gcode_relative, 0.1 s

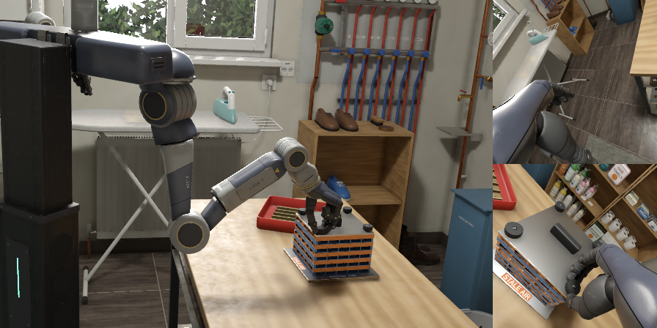R 371 -481 139, 1 0 -100, 87 -50 1, 17, tips 10 30 123, 23 61 124, 7 64 125, -10 40 59, -21 40 53. L 336 358 363, 0 0 -100, -100 0 0, 96, tips 15 12 123, 21 -106 124, 4 -106 125, -13 -107 122, -28 -104 102. Base. Camera -1061 -1127 746, 82 50 -28, 54 -84 6

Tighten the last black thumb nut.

T1 G91 G1 X0.0 Y0.0 Z0.0 A0.2 B0.1 C-4.9 S1.4
T1 M100 (thumb) 0.9 2.7 -1.7
T1 M100 (index) 0.0 -1.0 -0.6
T1 M100 (middle) 0.3 -1.4 -0.5
